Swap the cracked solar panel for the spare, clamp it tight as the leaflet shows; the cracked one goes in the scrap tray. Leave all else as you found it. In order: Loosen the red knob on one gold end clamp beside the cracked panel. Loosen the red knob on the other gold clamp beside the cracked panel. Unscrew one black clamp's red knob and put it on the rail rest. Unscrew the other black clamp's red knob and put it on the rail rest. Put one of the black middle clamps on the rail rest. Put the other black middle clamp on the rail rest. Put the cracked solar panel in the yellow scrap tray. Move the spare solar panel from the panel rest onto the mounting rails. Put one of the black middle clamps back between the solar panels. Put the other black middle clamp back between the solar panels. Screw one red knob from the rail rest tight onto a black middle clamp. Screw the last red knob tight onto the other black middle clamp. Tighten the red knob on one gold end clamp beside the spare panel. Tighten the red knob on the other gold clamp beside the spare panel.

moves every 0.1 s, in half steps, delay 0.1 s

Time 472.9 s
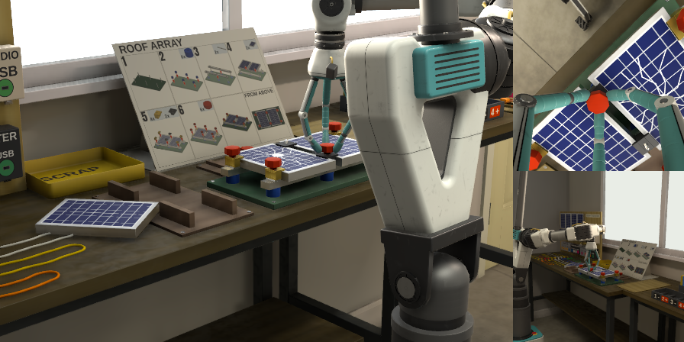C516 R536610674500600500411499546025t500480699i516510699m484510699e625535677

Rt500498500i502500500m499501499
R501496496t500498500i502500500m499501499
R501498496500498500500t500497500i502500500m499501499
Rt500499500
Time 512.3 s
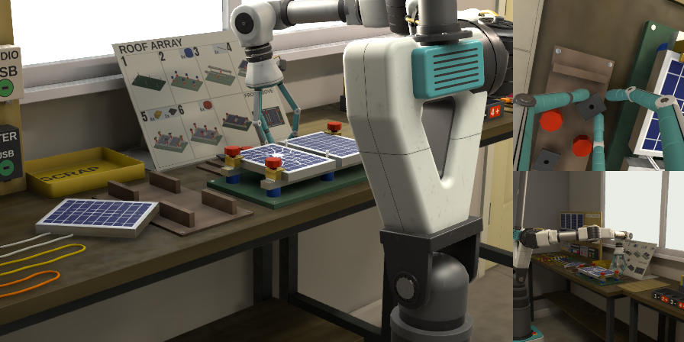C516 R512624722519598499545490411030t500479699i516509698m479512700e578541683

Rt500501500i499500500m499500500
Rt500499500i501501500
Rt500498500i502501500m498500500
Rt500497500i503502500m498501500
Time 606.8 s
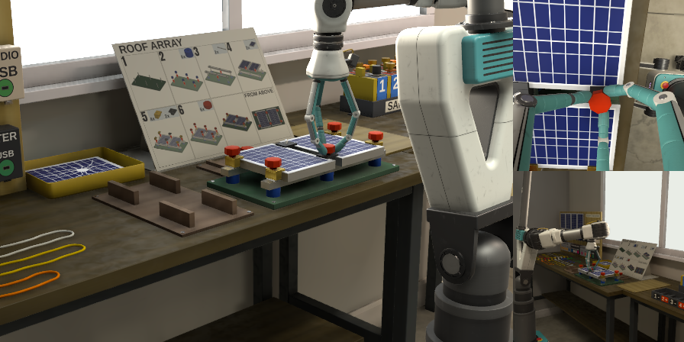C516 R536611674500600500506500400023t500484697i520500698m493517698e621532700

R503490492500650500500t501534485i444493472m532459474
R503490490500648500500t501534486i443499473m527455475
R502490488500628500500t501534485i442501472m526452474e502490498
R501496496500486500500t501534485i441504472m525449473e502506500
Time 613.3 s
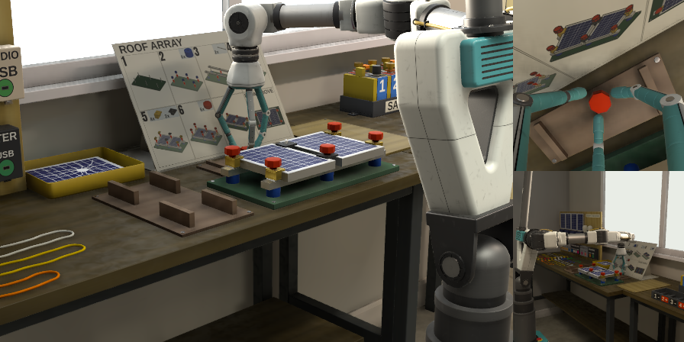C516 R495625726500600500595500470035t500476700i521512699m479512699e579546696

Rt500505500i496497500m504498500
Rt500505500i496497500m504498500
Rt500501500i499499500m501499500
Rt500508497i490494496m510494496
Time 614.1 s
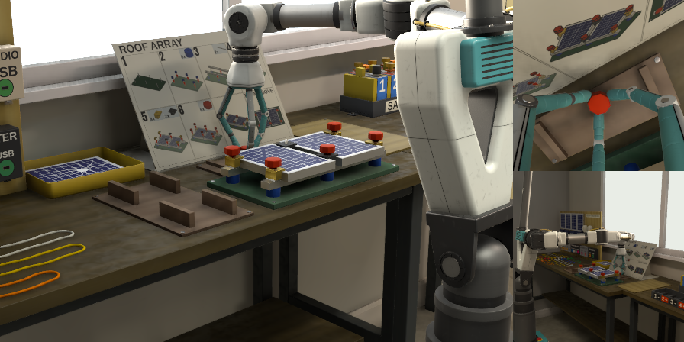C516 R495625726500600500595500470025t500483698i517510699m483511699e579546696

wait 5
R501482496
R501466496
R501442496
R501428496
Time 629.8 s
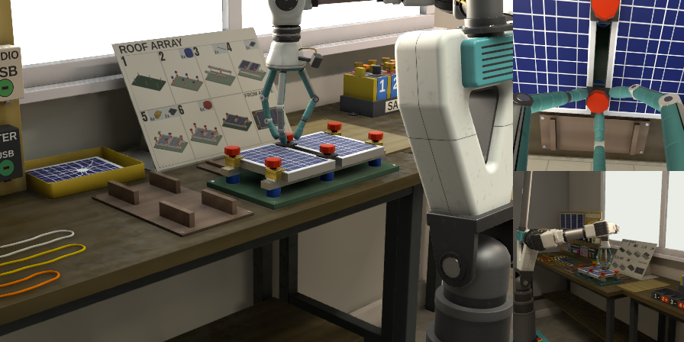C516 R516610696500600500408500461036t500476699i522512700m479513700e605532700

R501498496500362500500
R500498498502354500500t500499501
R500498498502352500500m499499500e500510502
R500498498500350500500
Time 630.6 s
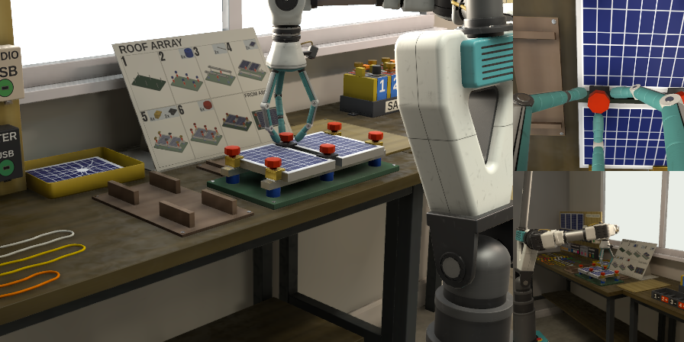C516 R516610696500600500534500406038t500475700i522513700m478512700e605535700

R500498498500350500500
R501498496500350500500
R499496496500350500500
R501498496500350500500e504506501
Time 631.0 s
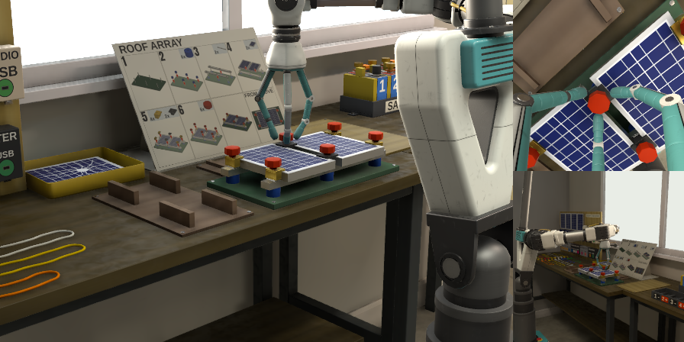C516 R516610696500600500596500472038t500475700i522513700m478512700e605537701

R500498498500350500500
R500498498500350500500
R500498498500350500500
R498498498500350500500
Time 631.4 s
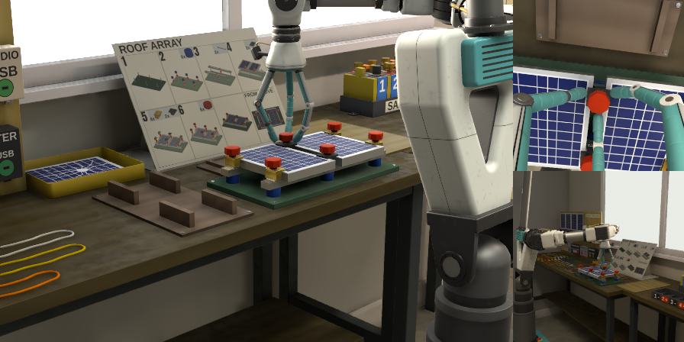C516 R516610696501600500586499552038t500475700i522513700m478512700e604538701

R499496496500350502500
R501496496500352500500e502510502
R501498496500352500500
R500498498500350500500
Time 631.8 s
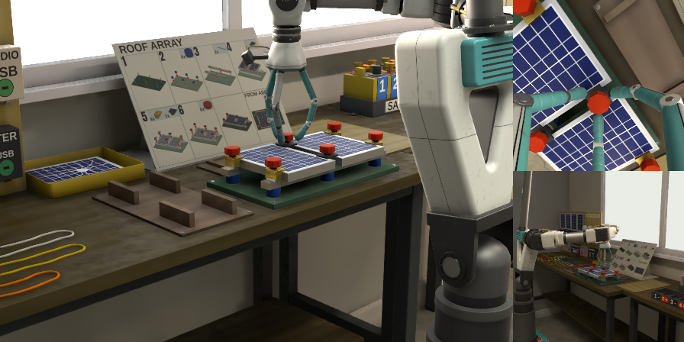C516 R516610696500600500520500598038t500475700i522513700m478512700e605540701

R498498498500350500500e500506500
R501498496500350500500
R501496496500350500500
R501498496500354500500t500504500i497498500m503499500
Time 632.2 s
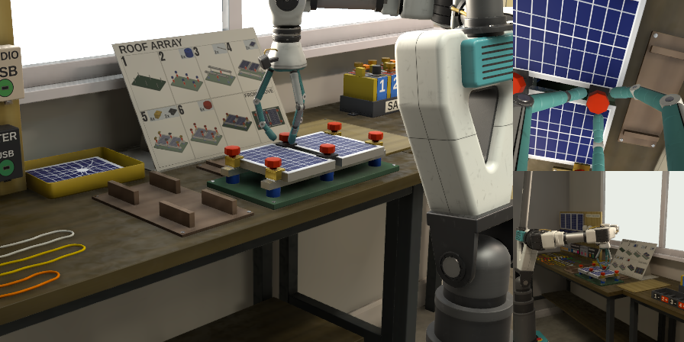C516 R516610696500600500441500581038t500475700i522513700m478512700e605541701

R500498498500372500500t500506500i495497500m505498500
R498498498500402500500t500506500
R498498498500460498500t500501500i495497500m504497500e498498500
R498498498500518498500i495497500m501500500
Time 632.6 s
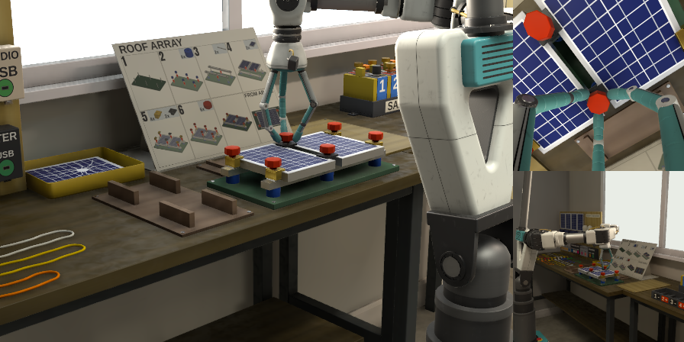C516 R516610696500600500407500536029t500479700i518510700m481510700e605542701

R498496498500576500500t500503499i499499499m502499499
R501498496500614500500t500514496i488493495m513493495
R500498498500636500500t500522493i478489491m523486491
R499498496500646500500t500521493i476488491m523486491e500496500
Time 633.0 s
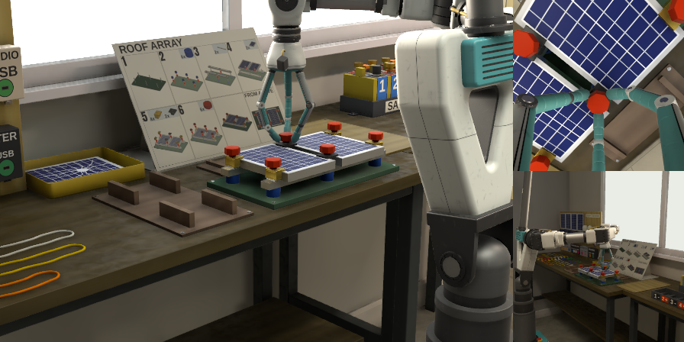C516 R516610696500600500434500575025t500481700i517509699m484510699e605541701

R498496498502650500500i476488490
R498496498502650500500t500522492i473486488m525485489
R498496498502650500500t500524491i471484487m528483488
R498496498500650500500t500527490i468482485m531482486e504490499
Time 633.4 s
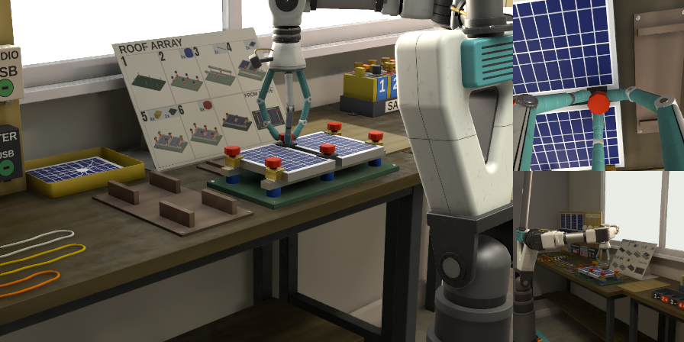C516 R516610696500600500501500600024t500482699i516509699m483509699e605540701

R498496498500650500500m532482485
R500496498500650500500t500526490
R500496498502650500500
R500496498502650500500
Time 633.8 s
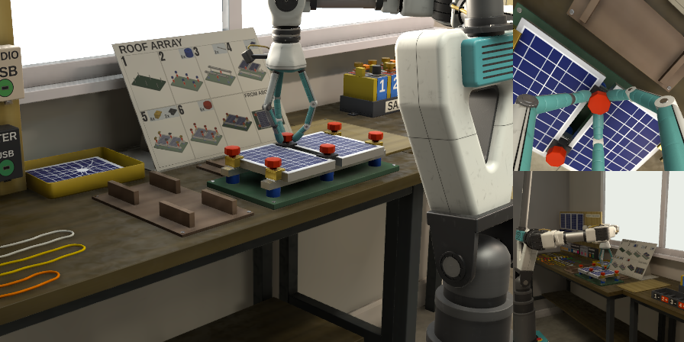C516 R516610696500600500574500567024t500482699i516510699m483509699e605539701

R500496498502650500500t500522492i472483487m528484488
R500496498500650500500t500518494i477486490m522487491e500494500
R500496498500650500500
R500496498500650500500
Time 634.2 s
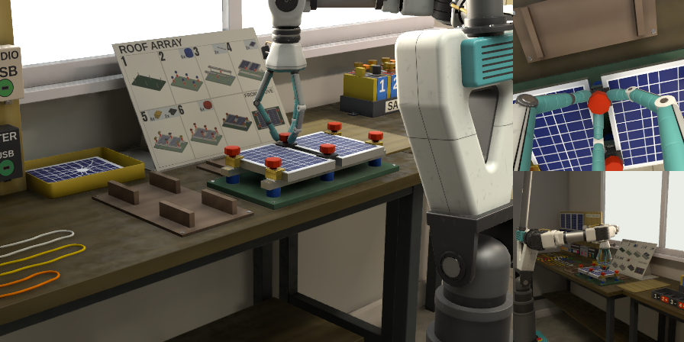C516 R516610696500600500600500490024t500482699i516510699m483509699e605538701

R501496496500650500500
R501496496500650500500e500490498
R501496496500650500500
R501496496500650500500
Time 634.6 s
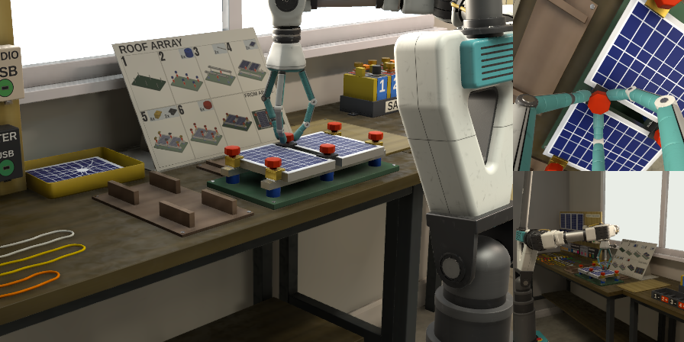C516 R516610697500600500560500420024t500482699i516509699m484509699e605537701

R501496496502650500500
R499496496500650500500
R499496496500650498500e498488498
R499496496500650500500
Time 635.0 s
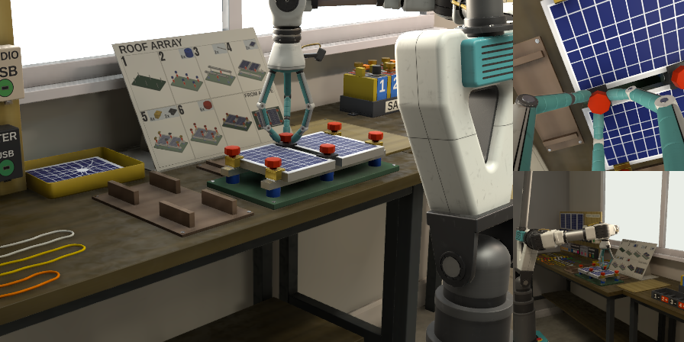C516 R516610697500600500481500402024t500482699i517509699m484509699e605535700

R499496496500650500500t500521493i472486488m525486489
R499496496502646500500t500517495i478488491m520488492
R499496496500628500500t500506499i492496498m507496498
R499496496500602500500t500499500i501500500m499500500
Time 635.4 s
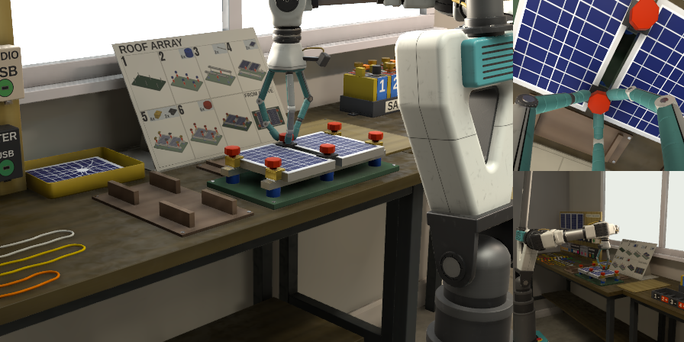C516 R516610697500600500415500447025t500482699i517509699m484509699e605533700

R499496496500564500500i501501500m499501500
Rt500499499i501502500m498501500
R501498496500512500500t500499499i501502500m498501500
Rt500498500i503502500m497502500
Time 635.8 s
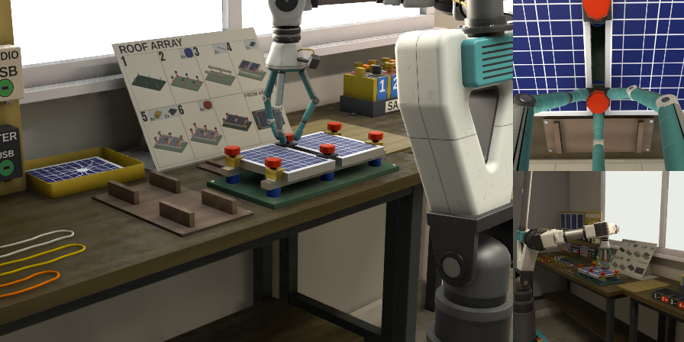C516 R516610696500600500402500481030t500478699i518510699m482511699e605532700

R500498498t500498500
hold
R500498498500488500500
R500498498500464500500i501501500m499500500
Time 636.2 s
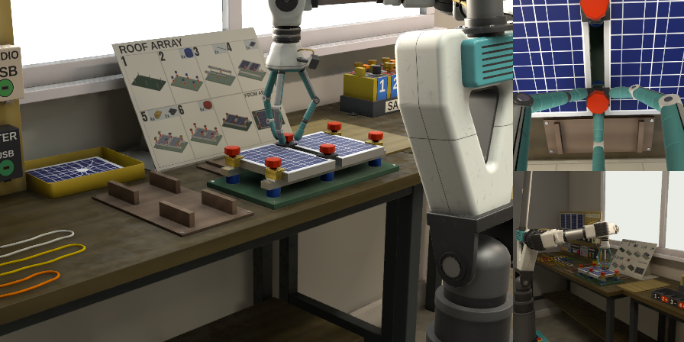C516 R516610696500600500402500481036t500476699i521512700m479512699e605532700

R500498498500432500500t500499500
R500498498500396500500e498508502
R501498496500372500500
R501496496500358500500
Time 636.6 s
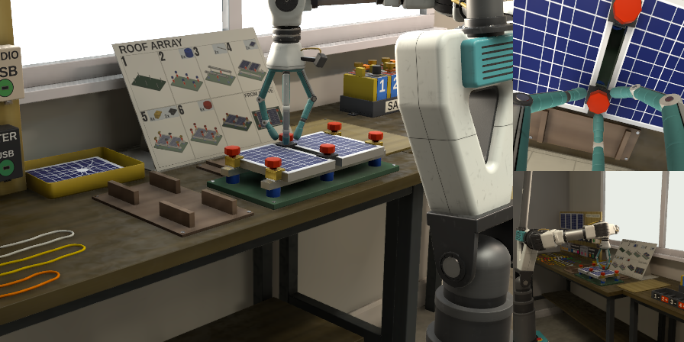C516 R516610696500600500422500438038t500475699i522513700m478512699e605533700

R499496496500352500500
R500496498500350500500e500512502
R498498498500350500500
R500498498502350500500
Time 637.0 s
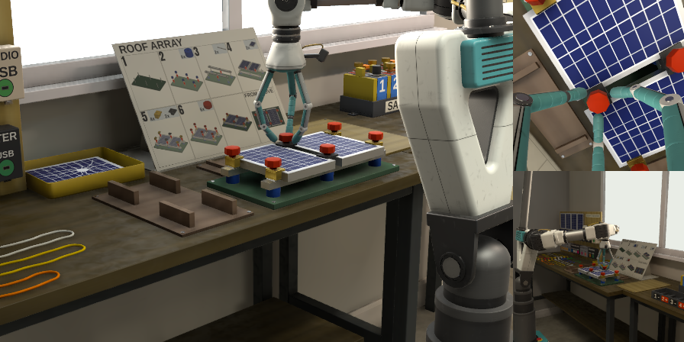C516 R516610696500600500493500400038t500475699i522513700m478512699e605535700

R500498498500350500500
R500498498500350500500e504506501
R501496496500350500500
R501496496500350500500
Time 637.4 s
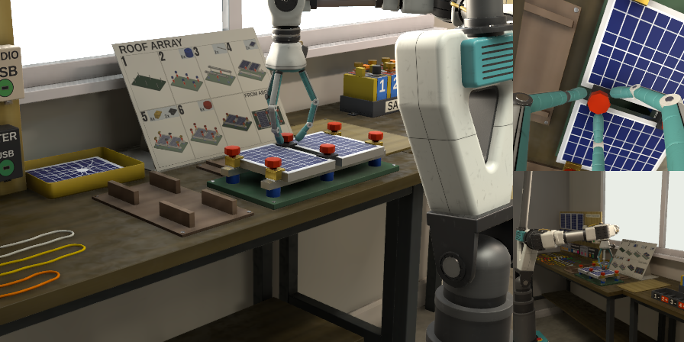C516 R516610697500600500569500428038t500475699i522513700m478512699e605536700

R499498496500350500500
R498498498500350500500
R498498498500350500500
R501496496500350500500
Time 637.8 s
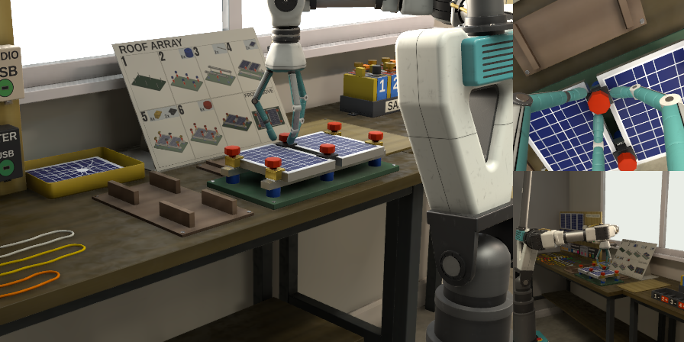C516 R516610696501600500600499502038t500475699i522513700m478512699e604538701

R501496496500350500500e502508502
R500498498500350500500
R500498498500350500500
R500496498498350500500e504506501
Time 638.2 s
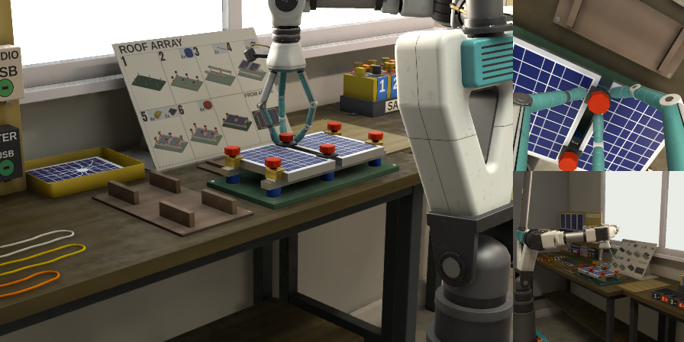C516 R516610696500600500573499568038t500475699i522513700m478512699e605539701

R501496496498350500500
R501496496500350500500
R499498496500350500500
R500498498500350500500
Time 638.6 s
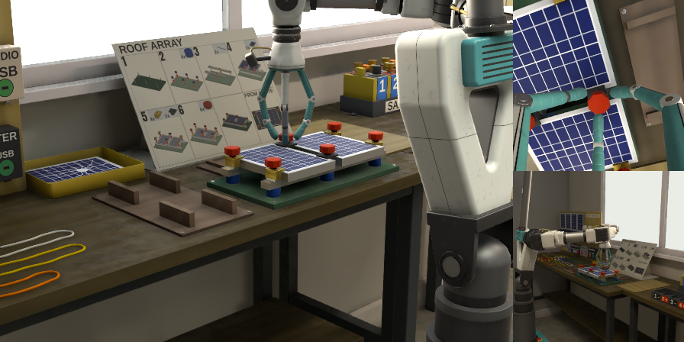C516 R516610696500600500498500600038t500475699i522513700m478512699e605540701

R500498498500350500500e502504500
R500498498500350500500
R498496498500362500500t500504500i495498500m504498500
R499496496500384500500
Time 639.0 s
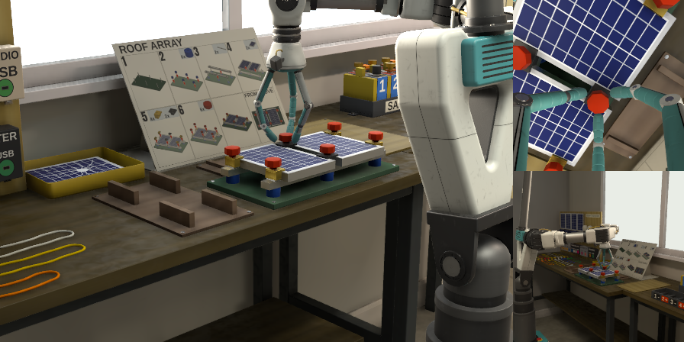C516 R516610696500600500425500566037t500475699i522513700m478512699e605541701

R499498496500432500500t500504500i496497500m504498500
R501498496500488500500t500504500i496497500m504498500
R500498498500548500500t500499500i496497500m500501500
R500498498500596500500t500501500i499499500m501500500
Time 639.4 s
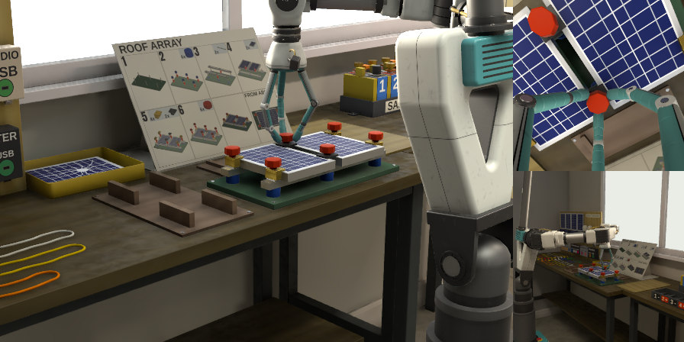C516 R516610696500600500407500537029t500479699i517510700m482511700e605541701

R500498498500628500500t500510497i487493495m512492495e502494500
R500498498500644500500t500519494i478489491m522486491
R500496498500648500500t500518494i475489490m523486491
R500496498500650500500i476491490m521486491
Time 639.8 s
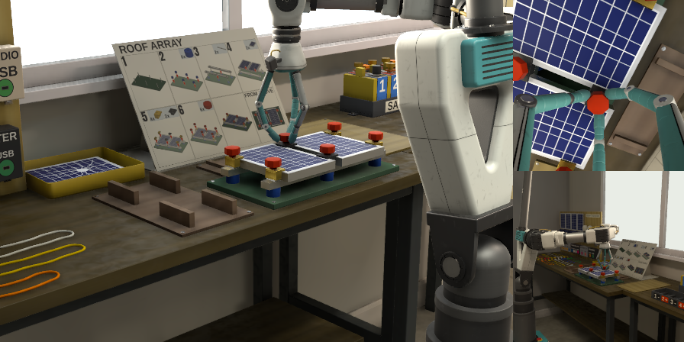C516 R516610696500600500451500587025t500481699i516507699m484511699e605541701

R500496498502650500500i476491491
R500496498502650498500e498494500
R501496496500650498500i476492491m521485492
R501496496500650500500
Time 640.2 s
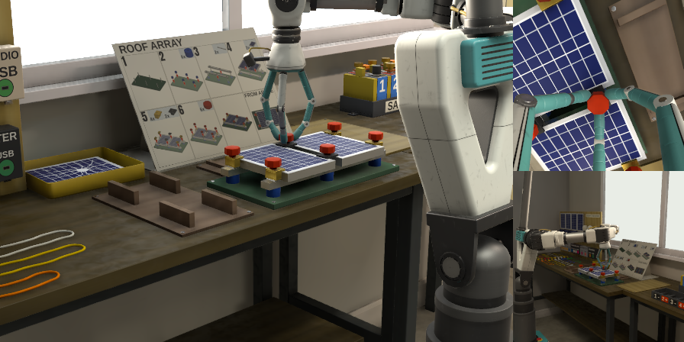C516 R516610696500600500531500595024t500481698i516507699m484511699e605540701

R501496496500650500500e502490498
R501496496502650500500
R501496496500650500500t500517494i474491490m523484490
R501496496500650500500t500520493i470489488m526482488
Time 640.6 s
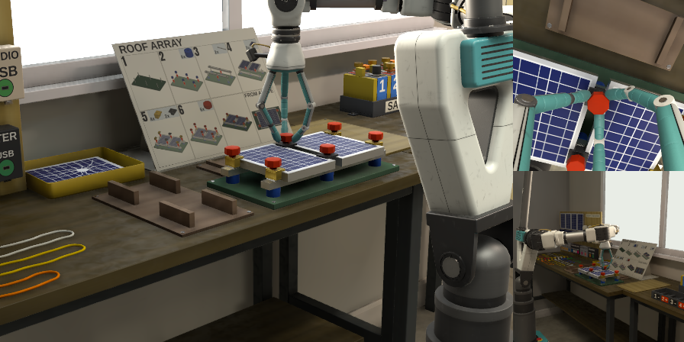C516 R516610697500600500595500531024t500482698i516508699m484511699e605538701

R501496496500650500500t500522492i467487486m529480486
R501496494502650500500t500523492i466487485m531479485
R499496494502650500500e502488498
R499496494502650500500
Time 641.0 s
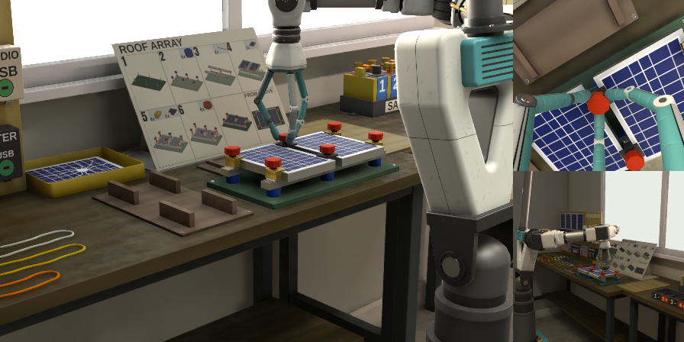C516 R516611697500600500592500460024t500482698i516508699m484511699e605538701

R499496494500650500500
R499496496500650500500
R497496495500650500500i465488485
R497496495502650500500
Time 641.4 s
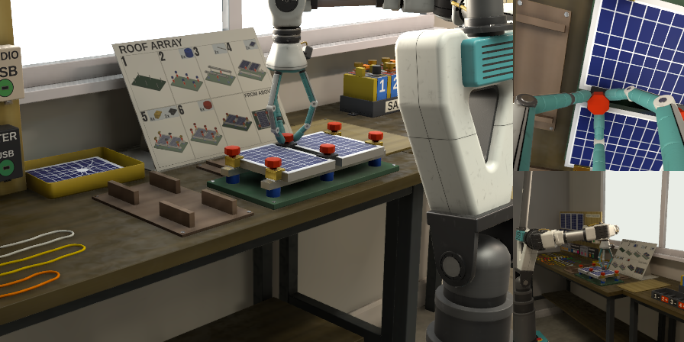C516 R516611697501600500532500405024t500482698i516508699m484511699e605536700

R497496495502650500500e500488498
R497496495502650500500
R497496495502650500500
R496496497502650500500
